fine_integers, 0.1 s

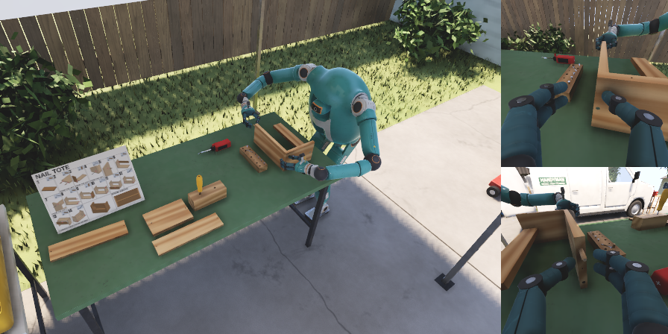R 509 -188 112, 24 94 -22, 97 -25 0, 25, tips 0 -22 146, 12 21 147, -12 21 147. L 537 187 119, 17 -95 -25, -99 -17 -3, 50, tips 0 35 145, 12 -33 146, -12 -33 146. Base. Camera 1526 1211 1359, -43 -59 -68, -83 55 5
50867,-18783,11201,-15738,-12191,-12599,2542,0,-2186,14562,1152,2060,14704,-1151,2073,14691,53663,18655,11853,15209,-13155,12147,5010,0,3452,14481,1152,-3269,14642,-1152,-3268,14607,0,0,0

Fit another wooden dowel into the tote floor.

50900,-19443,11192,-15739,-12188,-12597,5049,0,-3405,14570,1152,3331,14699,-1151,3349,14690,53669,18628,11856,15210,-13155,12148,5079,0,3456,14474,1152,-3357,14640,-1151,-3301,14612,-3,-5,1
